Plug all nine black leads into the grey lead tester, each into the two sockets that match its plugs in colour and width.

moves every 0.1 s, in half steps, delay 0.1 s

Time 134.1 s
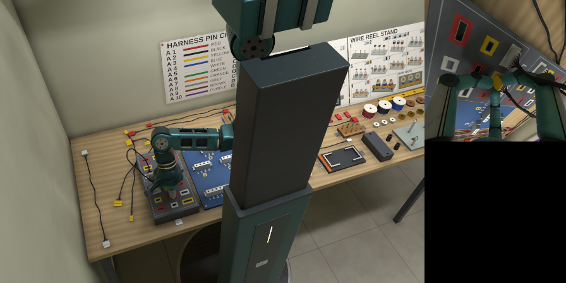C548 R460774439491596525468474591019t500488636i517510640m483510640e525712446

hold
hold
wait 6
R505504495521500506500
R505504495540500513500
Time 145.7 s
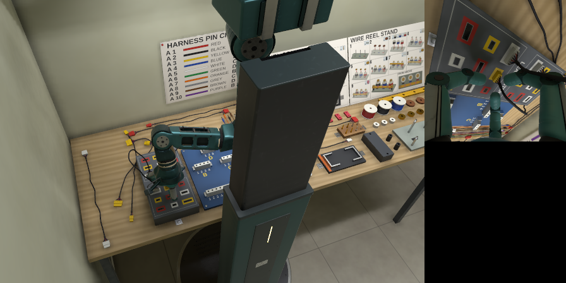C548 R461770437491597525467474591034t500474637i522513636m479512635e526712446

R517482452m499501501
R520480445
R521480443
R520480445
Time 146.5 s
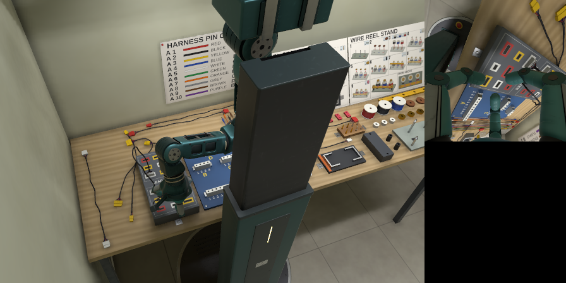C548 R468763418491596525467473591037t500473637i523514636m477514636e526712449

hold
hold
R500502500
hold
R500496502498502500500t500501500
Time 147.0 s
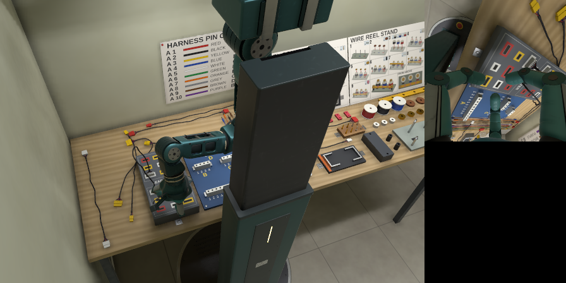C548 R468763418491597525467474591037t500473637i523514636m477514636e525712449

R497478508492510499500i499499500m501499500
R491458515482520499500
R488434522472532499500
R484414532463540501500
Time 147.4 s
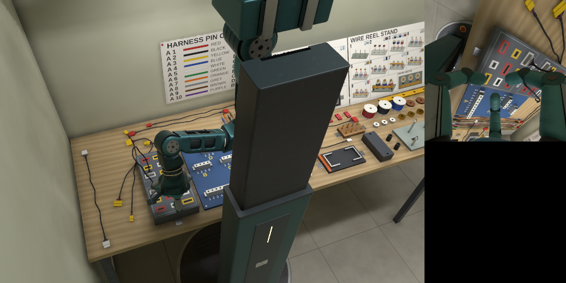C548 R467758419493598518474481595036t500474637i523513636m477513636e526712448

R480410541462544505500
R479414549466546510500
R475426556471550513500
R474438562475552512500
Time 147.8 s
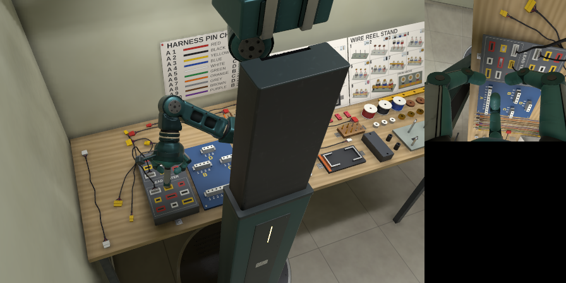C548 R463740427491599493506508600035t500474637i522513636m478513636e529712445

R474452566477554512500
R473464570479554512500
R473476572480554511500
R474486575480554511500
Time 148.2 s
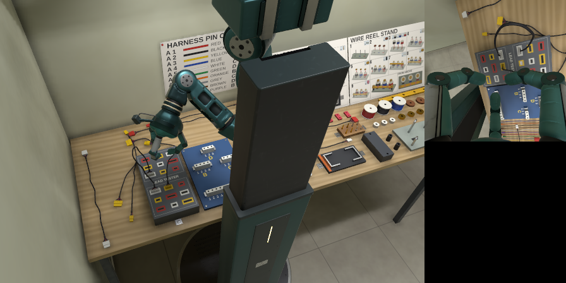C548 R457728441476595481542528586035t500474637i522513636m478513636e528712441

R474500577480556511500
R471512578480556511500
R469528582480554509500
R468546586482554509500
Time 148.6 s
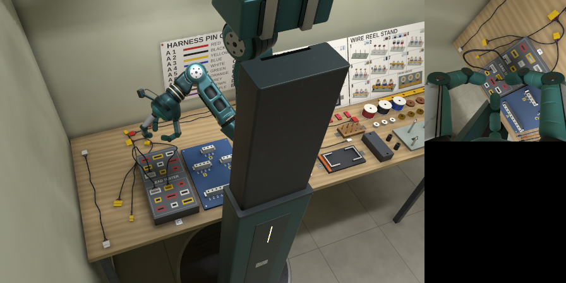C548 R451727457460589478569544557035t500474637i522513636m478513636e527711437

R468560586486548508500
R471572580489542506500
R474582573493538503500
R478588567496534497500
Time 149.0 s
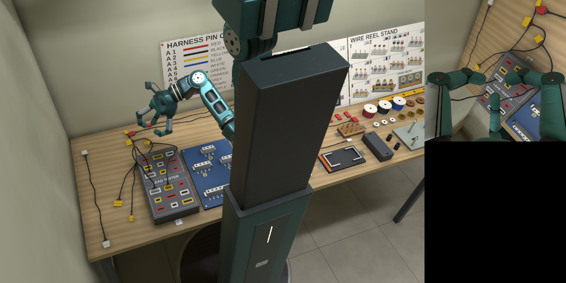C548 R444739476449584483581554524035t500474637i522513636m478513636e525712437

R481594562499528494500
R486598556503524492500
R489600551506522489500
R494598544507518485500
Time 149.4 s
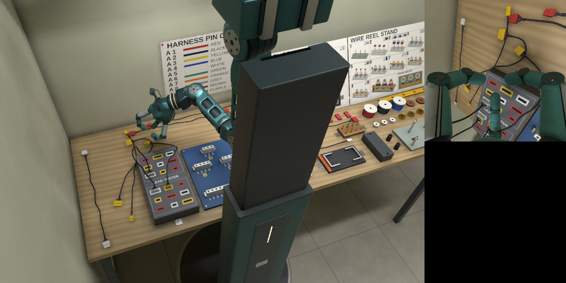C548 R440759490448585492585552504035t500474637i522513636m478513636e522712441

R497576530506512487500
R499548518506508491500
R501522508
hold
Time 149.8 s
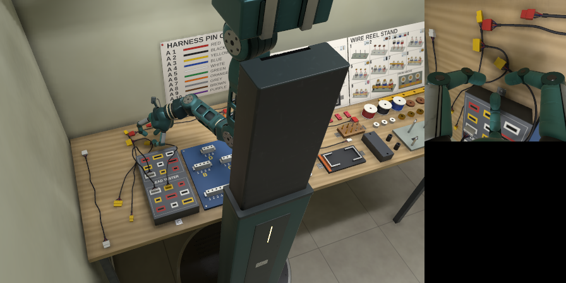C548 R439775497456590500590544497035t500474637i522513636m478513636e519712446

hold
R484522509500498502500
R470544519497498506500
R468546519495500505500
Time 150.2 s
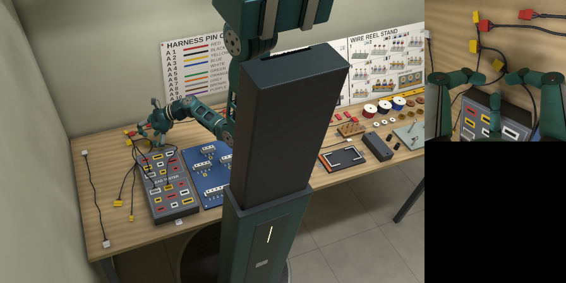C548 R438777498456590501590544497035t500474637i522513636m478513636e517712448

R475536512
R487524506
R498514502500498500500
R502506500
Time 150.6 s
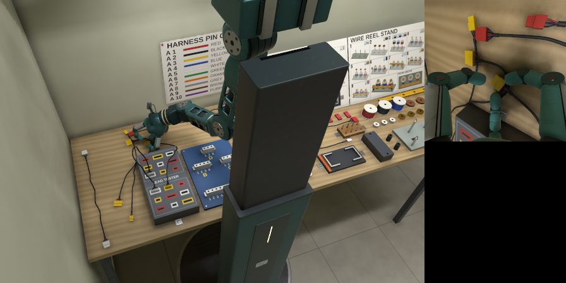C548 R433786501454589499589546496035t500474637i522513636m478513636e511711455

R502504500
hold
hold
hold
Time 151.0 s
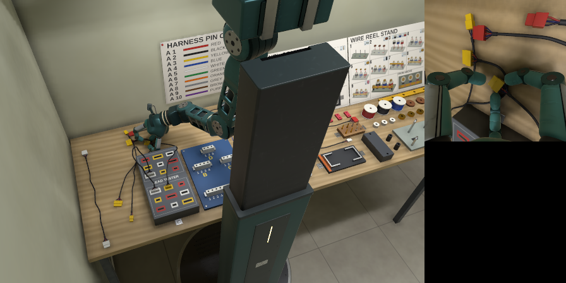C548 R433787501454589498589546497035t500474637i522513636m478513636e511711456

hold
Rt500505500i495497500m505497500
Rt500511500i491495500m509495500
Rt500511500i490494500m510494500
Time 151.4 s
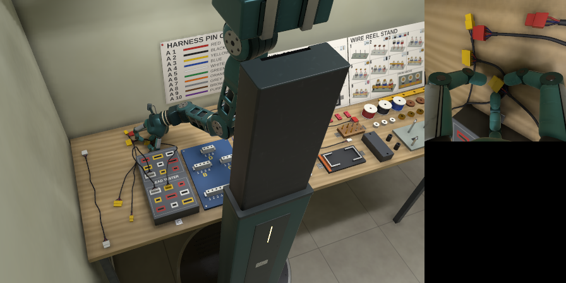C548 R433787501454589498589546497029t500477637i520511636m480511636e511711456

Rt500500499i498499499m502499499
Rt500501498i494496496m506496496
Rt500501498i494496496m506496496
Rt500503499
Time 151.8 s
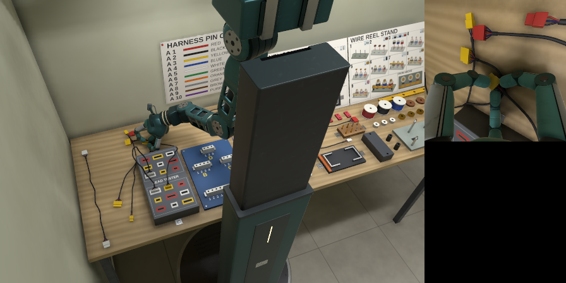C548 R433787501454589498589546497017t500483635i514508636m486508635e511711456

Ri495497497
Rt500504498i494497497m506497497
Ri493496496m506496496
Rt500505497i492496495m507496496
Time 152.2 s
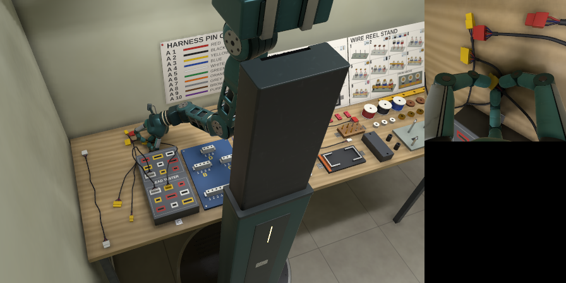C548 R433787501454589498589546497016t500483636i514508636m486508636e511711456

Rt500506496i492495494m508495495
Rt500507496i491495494m509495495
Rt500505497i492496495m507496496
Rt500500498i499499497m501500498
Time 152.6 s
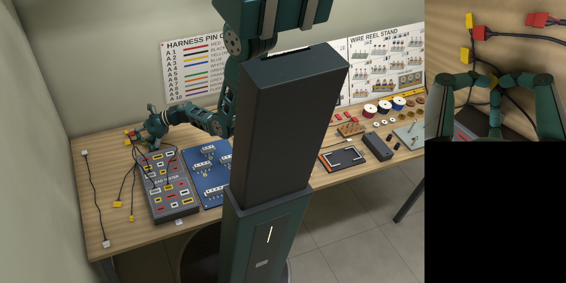C548 R433787501454589498589546497016t500483636i514508636m487508636e511711456

Rt500493501i506503500m494504500
Rt500491501i508505500m491505500
Ri508505501m491505501
Rt500497500m495503501
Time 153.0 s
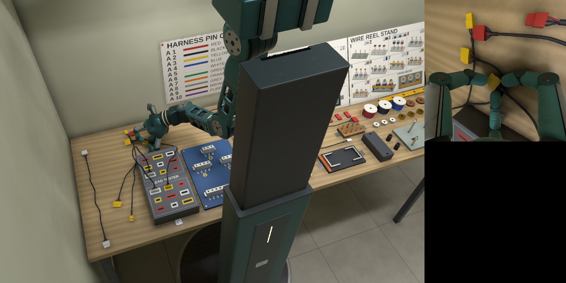C548 R433787501454589498589546497030t500476637i520511636m480511636e511711456

Ri502501500
hold
hold
hold
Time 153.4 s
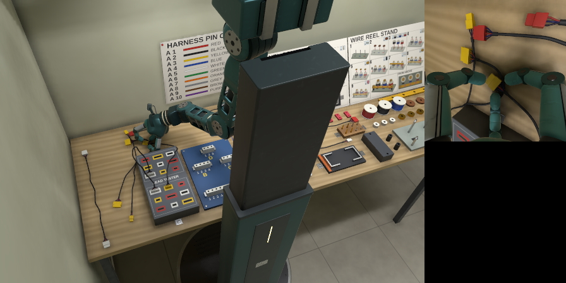C548 R433787501454589498589546497035t500474637i522513636m478513636e511711456

hold
Rm500500501
R500494500
R500482500
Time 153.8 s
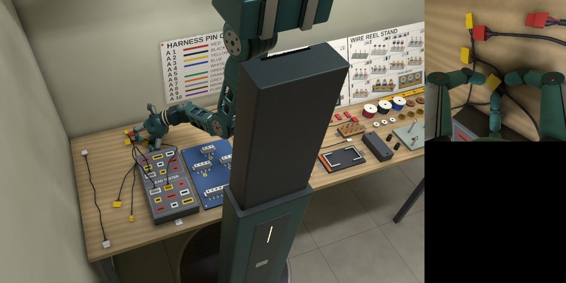C548 R433787501454589498589546497035t500474637i522513636m478513637e511711456

R515462495
R546440484
R552444481m500500499
R528472489
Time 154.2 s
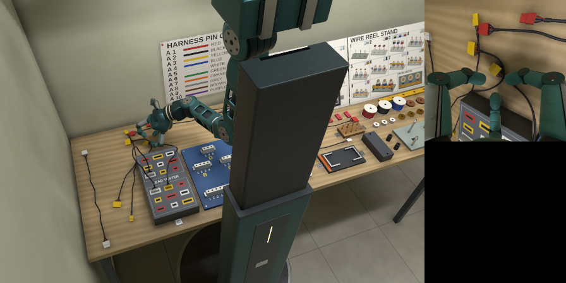C548 R439777499454589498589546497035t500474637i522513636m477513637e516712450

R507494497
hold
hold
hold
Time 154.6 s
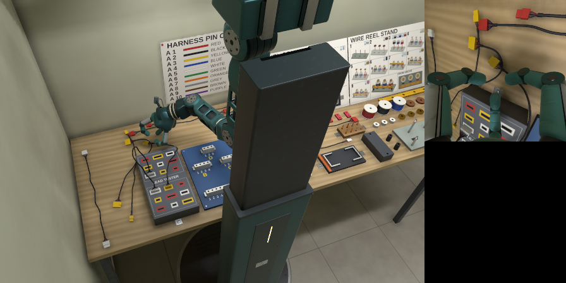C548 R441775498454589498589546497035t500474637i522513636m478513636e518712446

R475516506498502491500t500502499i498499500m502499500
R451532511495502483500t500503499i497498499m503498499
R449534513493502480500t500501500i499499500m501499500
R461532511493502480500t500502499i497498499m503498499
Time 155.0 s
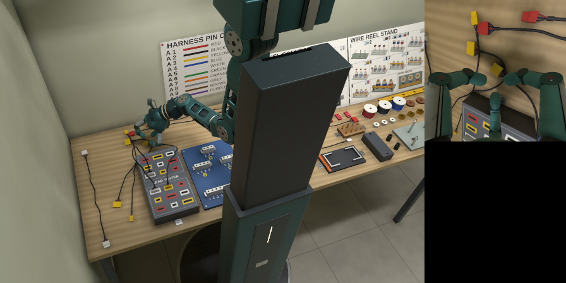C548 R435780500461592496592539495031t500476636i521512636m479512636e514712452

R474528507496502487500t500500501i500500501m500500501
R487522504497500493500
R496516499
R498510500
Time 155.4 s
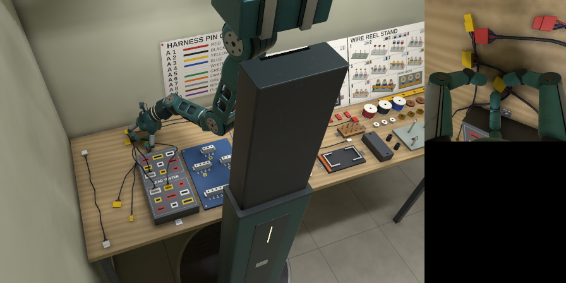C548 R430786501469595493595531493030t500477637i520512637m480512636e506710459

R500508500
R500506502
hold
hold
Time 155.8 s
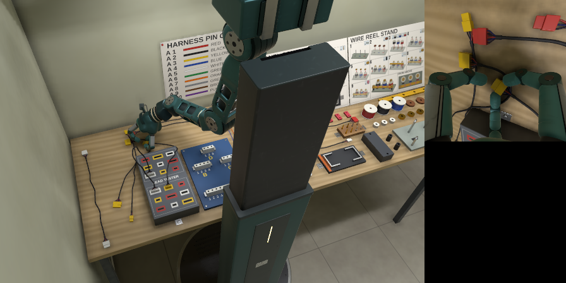C548 R430787501469595493595531493030t500476637i520511636m480512637e505710460

Rt500503500i499499501m503499500
Rt500509500i494496501m507496500
Rt500501499i499499500m502499499
Rt500505496i492495496m508495495
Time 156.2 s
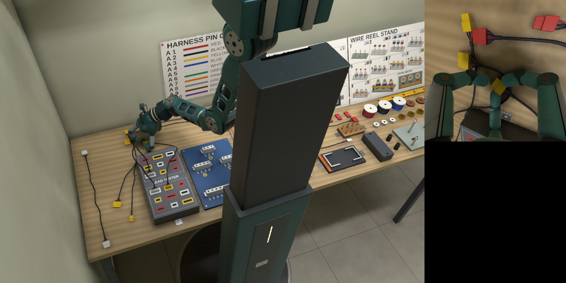C548 R430787501469595494595531493022t500482637i517510637m483510637e505710460

Rt500510493i485491490m515491489
Rt500514491i480489485m520489485
Rt500509494
Rt500505498i479488483m518489487
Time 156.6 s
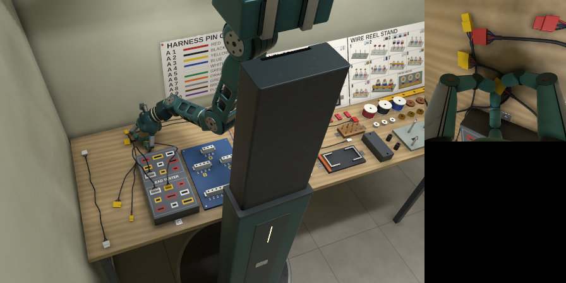C548 R430787501469595493595531493013t500493629i518510637m485509634e505710460

Rt500502501i478487483
Rm519489487
Rt500502500i477487483
Rt500503499
Ri476486482m520489486
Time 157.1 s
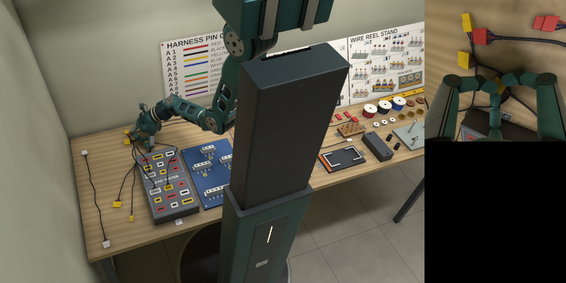C548 R430787501469595494595531493011t500495629i518510638m486508635e505710460

hold
Ri477487482m520489486
Rt500502499i478487483m519489487
R500500498i479488484m518490488
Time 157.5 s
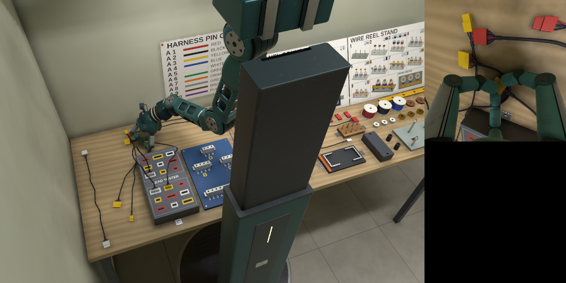C548 R430787501469595494595531493011t500495630i517510638m485508635e505710460

R500492498t500501500i479488485m517490489
R498480500i480488485m517490489
R500470500i481489485m516491490
R500478498t500499501i483490486m514492491
